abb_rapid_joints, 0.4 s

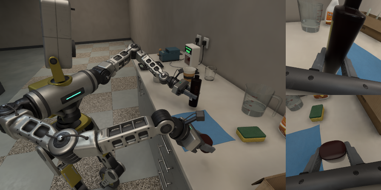R joints 87 -3 -72 45 -107 48 1, 672 123 101, 56 56 -62, 71 -71 0, 53. L joints -3 104 -17 111 -22 -16 -56, 532 444 92, 96 -4 -26, -4 -100 1, 34. Torso joints 341. Camera 730 -335 550, -50 70 -51, 83 56 -4
T_ROB_R: MoveAbsJ [86.6,-3.4,-71.9,44.8,-106.6,48.3,1.4], vmax, fine, tool0;
T_ROB_R: g_MoveTo 53.3;
T_ROB_L: MoveAbsJ [-2.8,104.1,-17.5,110.6,-22.1,-16.4,-55.6], vmax, fine, tool0;
T_ROB_L: g_MoveTo 33.7;
Set_torso [341.2];

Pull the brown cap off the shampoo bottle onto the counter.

T_ROB_R: MoveAbsJ [80.5,-3.1,-74.5,44.3,-109.3,42.4,1.7], vmax, fine, tool0;
T_ROB_R: g_MoveTo 43.7;
T_ROB_L: MoveAbsJ [13.8,104.8,-36.4,101.5,-27.7,-13.8,-47.6], vmax, fine, tool0;
T_ROB_L: g_MoveTo 23.5;
